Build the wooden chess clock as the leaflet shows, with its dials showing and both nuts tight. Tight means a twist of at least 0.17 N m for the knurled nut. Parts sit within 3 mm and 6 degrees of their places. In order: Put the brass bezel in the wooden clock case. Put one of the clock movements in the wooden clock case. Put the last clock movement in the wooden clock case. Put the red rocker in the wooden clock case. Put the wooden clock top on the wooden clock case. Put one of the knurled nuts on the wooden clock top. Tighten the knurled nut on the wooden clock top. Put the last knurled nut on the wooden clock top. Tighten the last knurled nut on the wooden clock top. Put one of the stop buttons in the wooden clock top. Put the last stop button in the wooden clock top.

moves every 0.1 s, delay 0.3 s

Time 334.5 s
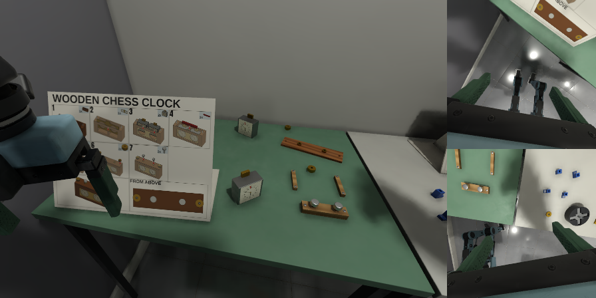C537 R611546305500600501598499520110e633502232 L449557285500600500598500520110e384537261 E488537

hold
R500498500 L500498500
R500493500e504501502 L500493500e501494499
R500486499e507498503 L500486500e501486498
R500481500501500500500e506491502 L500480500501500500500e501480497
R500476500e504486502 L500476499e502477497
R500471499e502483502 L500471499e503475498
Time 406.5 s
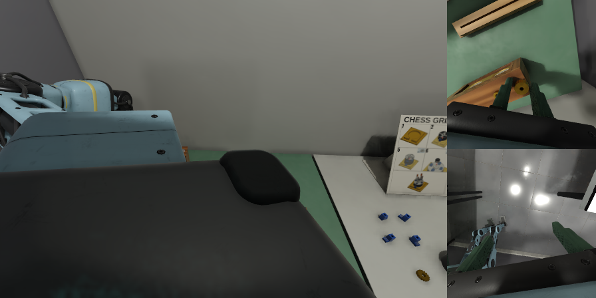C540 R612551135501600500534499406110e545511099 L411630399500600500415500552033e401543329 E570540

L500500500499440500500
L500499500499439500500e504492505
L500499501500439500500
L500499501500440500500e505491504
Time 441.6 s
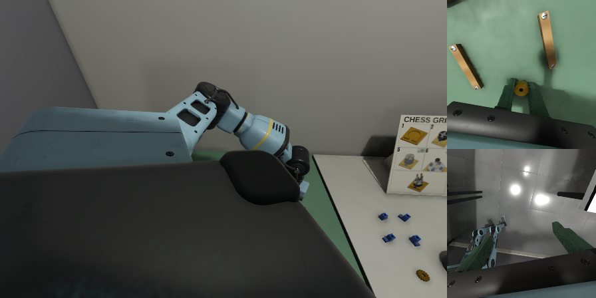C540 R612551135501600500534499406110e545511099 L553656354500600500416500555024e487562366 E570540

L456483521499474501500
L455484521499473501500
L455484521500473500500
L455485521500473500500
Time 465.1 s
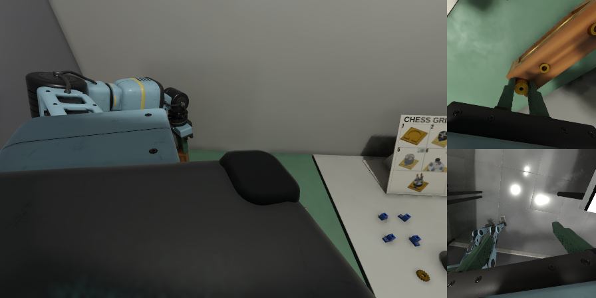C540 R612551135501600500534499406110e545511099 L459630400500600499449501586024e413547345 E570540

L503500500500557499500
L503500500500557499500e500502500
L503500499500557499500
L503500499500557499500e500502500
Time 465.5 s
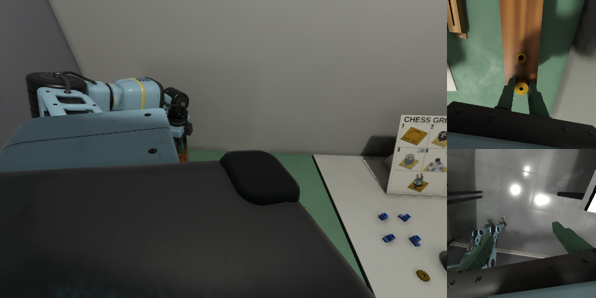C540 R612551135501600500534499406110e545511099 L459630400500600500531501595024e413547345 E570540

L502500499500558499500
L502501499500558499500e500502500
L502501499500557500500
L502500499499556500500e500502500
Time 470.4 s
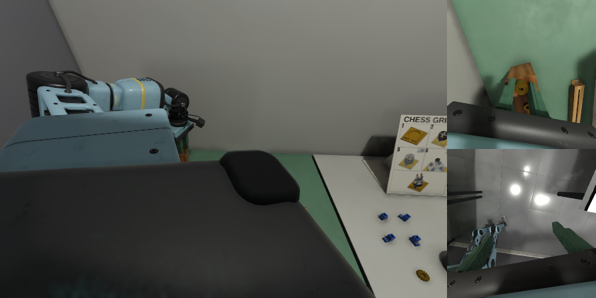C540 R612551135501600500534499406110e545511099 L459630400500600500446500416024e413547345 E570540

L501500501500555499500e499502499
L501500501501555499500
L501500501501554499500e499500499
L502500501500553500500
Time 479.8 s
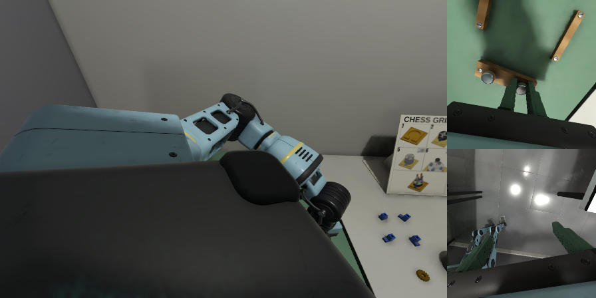C540 R612551135501600500534499406110e545511099 L560652315501600500600499509019e504568360 E570540

L491481509500499500500
L480485517
L469489526500498500500
L462491532500497500500
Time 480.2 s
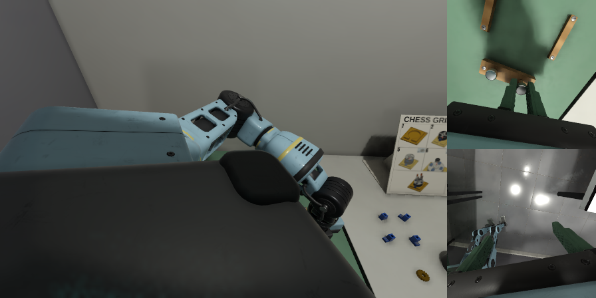C540 R612551135501600500534499406110e545511099 L560647316501600500600499509019e503566361 E570540

L458492534499497501500
L457493533500498501500
L457492531500498500500
L456492530500497500500
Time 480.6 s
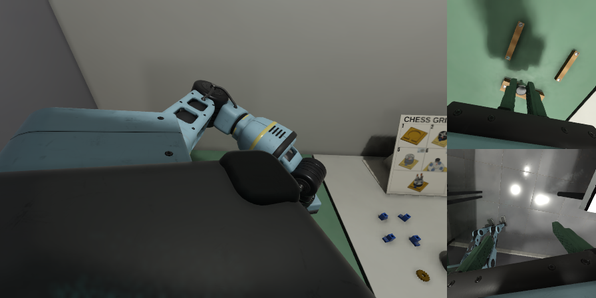C540 R612551135501600500534500406110e545511099 L546642328501600500599499513019e487561366 E570540

L456491529500497501500
L456490529500498501500
L456490528500498500500
L455490527500497500500e448488482
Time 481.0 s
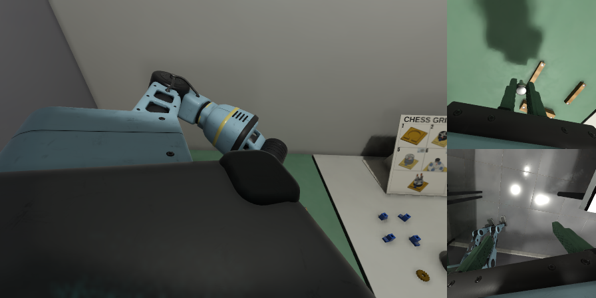C540 R612551135501600500534500406110e545511099 L527639341501600499599499517019e462556368 E570540

L454489527500497501500e450490478
L454489527500497501500e452491475
L454489527
L455488526500498500500
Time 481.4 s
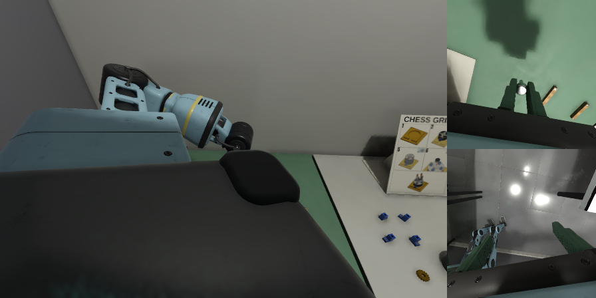C540 R612551135501600500534500406110e544511099 L508634354501600499598499520019e439549362 E570540

L453488526500497500500
L453489525500497501500e470491472
L454489525500497501500e474494473
L454489525e477494474
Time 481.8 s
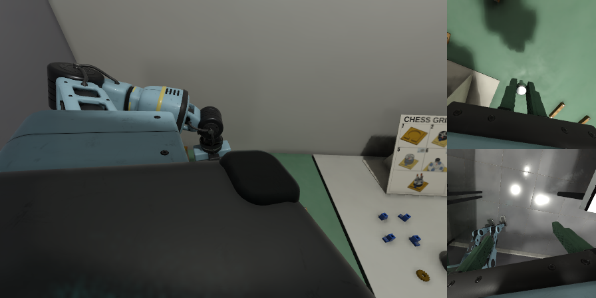C540 R612551135501600500534500406110e544511099 L488629365501600499597499524019e419545351 E570540

L453489524500498500500e482494477
L453489524500497500500e484495479
L453491525500497500500e488496482
L453492525500497501500e491498486
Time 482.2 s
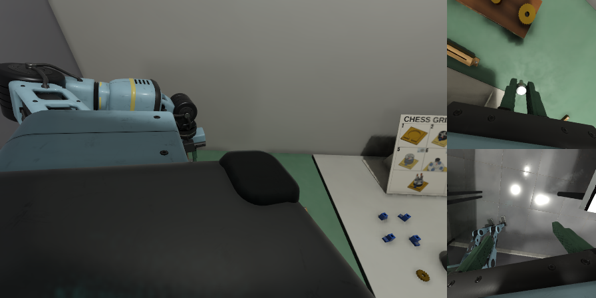C540 R612551135501600500534500406110e544511099 L467624376501600499596500527019e407541339 E570540

L452494525500497501500e493500489
L453495524e494501492
L454499524500498500500e497503497
L457502523501497501500e500505500
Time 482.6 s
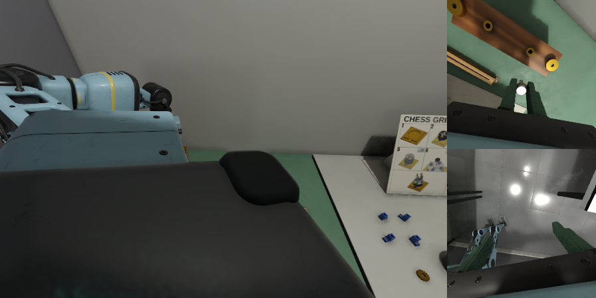C540 R612551135501600500534500406110e544511099 L447620387501600499595500532019e402540331 E570540

L468507518501498501500
L479509512
L490506506500499500500
hold
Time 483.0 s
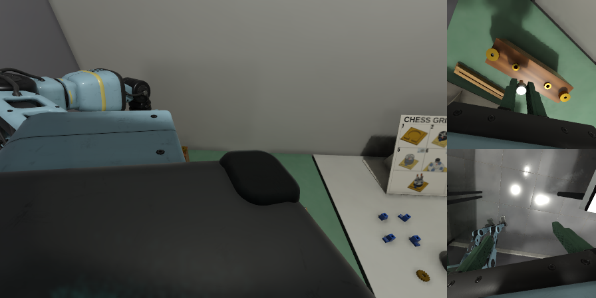C540 R612551135501600500534499406110e544510099 L428620398500600500594500535019e400541329 E570540

hold
hold
L500501500
L500504500501500500500
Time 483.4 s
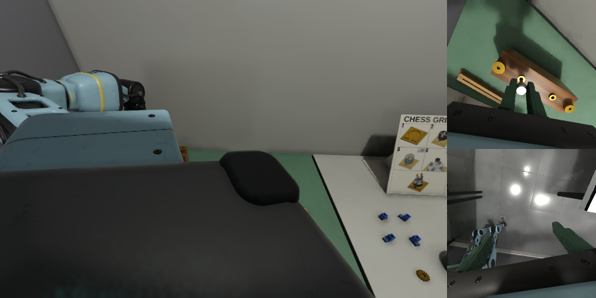C540 R612551135501600500534499406110e544511099 L424622400500600500593500536019e401543330 E570540

L501506500
L501505500501500500500
L500505500
L500506500
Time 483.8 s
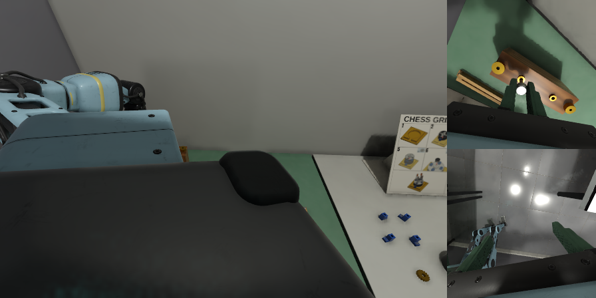C540 R612551135501600500534499406110e544511099 L424623400500600500593500536019e401543330 E570540

L500506500
L500505500
L500505500
L500506500
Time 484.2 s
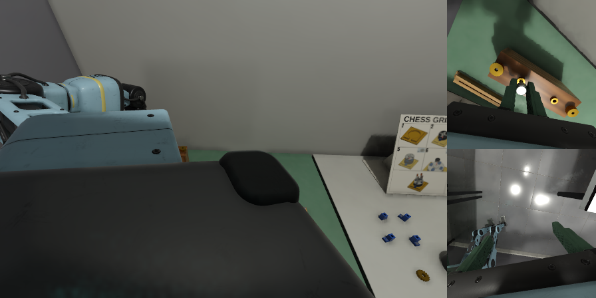C540 R612551135501600500534499406110e544511099 L424626400500600501593499536019e401544330 E570540

L500506500
L500505500
hold
hold
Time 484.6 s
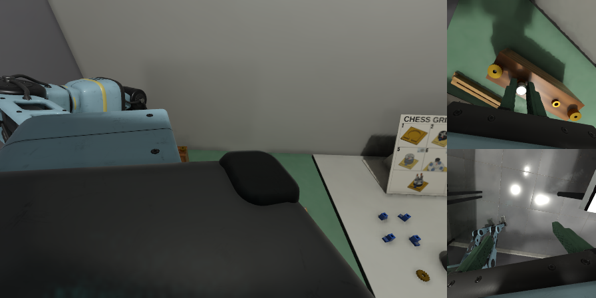C540 R612551135501600500534499406110e544511099 L424628400500600501593499536019e401545331 E570540

L500500500500500500524
hold
hold
hold
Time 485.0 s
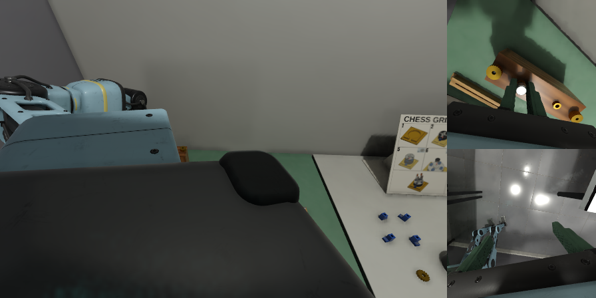C540 R612551135501600500534499406110e544511099 L424629400500600501593499536019e401545331 E570540

hold
L501493499
L502483499e497496495
L510478494
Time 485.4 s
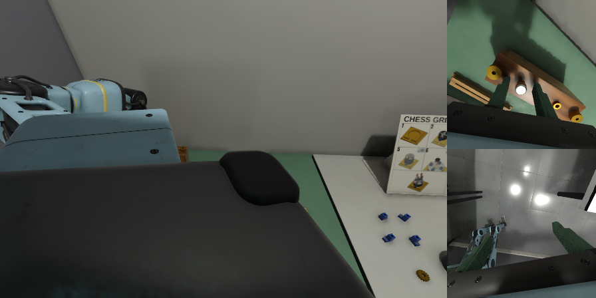C540 R612551135501600500534499406110e544511099 L424629400500600501593499536043e401545331 E570540

L523479486
L536488480500499500500
L543498477e500495500
L546505476e503499505
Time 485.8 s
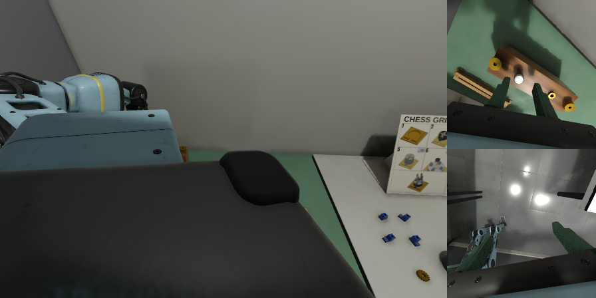C540 R612551135501600500534499406110e544511099 L427622398500600501593499536043e401543329 E570540

L547508476e506500509
L547509476499499500500e508501513
L547509476e510503516
L547510476500499500500e513503519
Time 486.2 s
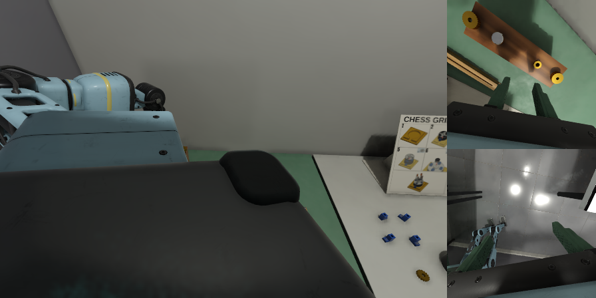C540 R612551135501600500534499406110e544511099 L446622388500600501593499537043e401540329 E570540

L546510476500499500500e516504521
L546509476e518506523
L545509476500499499500e521507524
L546509474e525508526
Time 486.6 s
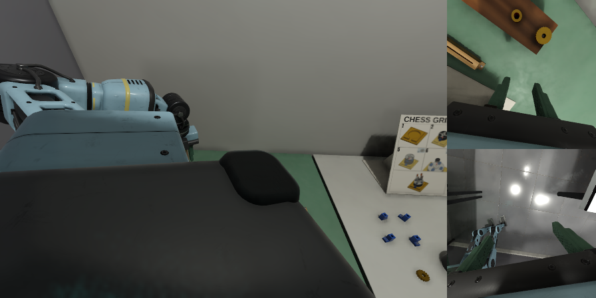C540 R612551135501600500534499406110e545511099 L466626377500600501593500538043e405541336 E570540

L545509473499499500500e529509527
L545507473e533510527
L545507472500499500500
L544506471
